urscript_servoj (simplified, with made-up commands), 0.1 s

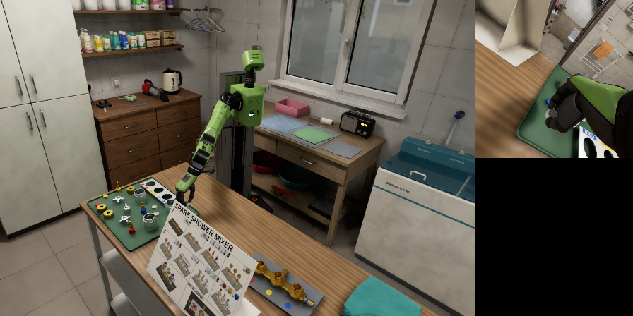R joints 49 41 53 -82 46, 574 -618 903, 0 0 -100, 29 -96 0, 17, tips 15 30 124, 23 61 125, 6 63 125, -10 41 59. Torso joints 637. Base. Camera 1718 -984 1775, -77 43 -47, 47 88 3
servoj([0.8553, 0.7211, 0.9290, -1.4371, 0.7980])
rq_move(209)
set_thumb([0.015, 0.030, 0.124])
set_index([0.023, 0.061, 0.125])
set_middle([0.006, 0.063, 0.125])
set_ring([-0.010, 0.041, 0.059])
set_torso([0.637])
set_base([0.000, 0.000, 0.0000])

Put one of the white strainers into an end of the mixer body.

servoj([0.9065, 0.7594, 0.9549, -1.5197, 0.7837])
rq_move(249)
set_thumb([0.016, 0.040, 0.122])
set_index([0.023, 0.057, 0.124])
set_middle([0.006, 0.058, 0.123])
set_ring([-0.010, 0.042, 0.056])
set_base([0.000, 0.000, -0.0002])
